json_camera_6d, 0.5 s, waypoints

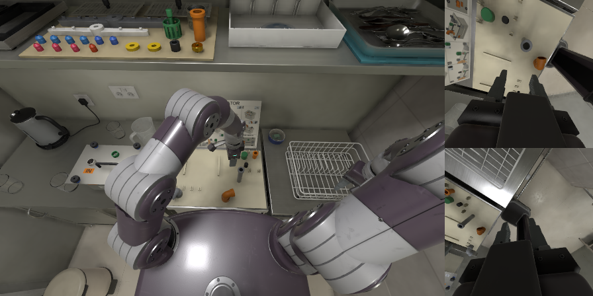R 404 141 561, 0 56 83, 69 60 -40, 42. L 42 48 786, 0 55 83, 13 83 -55, 50. Base. Camera 902, 0 -56 -83
{"right": {"position": [0.404, 0.141, 0.561], "rotation": [0.721, -0.576, 0.385, 0.692, 0.601, -0.400], "gripper": 0.042}, "left": {"position": [0.042, 0.048, 0.786], "rotation": [0.991, -0.108, 0.073, 0.130, 0.827, -0.547], "gripper": 0.050}, "base": [0.000, 0.000, 0.000]}

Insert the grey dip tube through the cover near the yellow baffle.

{"right": {"position": [0.404, 0.141, 0.562], "rotation": [0.721, -0.575, 0.385, 0.692, 0.601, -0.399], "gripper": 0.042}, "left": {"position": [0.094, 0.088, 0.829], "rotation": [0.991, -0.113, 0.065, 0.130, 0.825, -0.550], "gripper": 0.050}, "base": [0.000, 0.000, 0.000]}
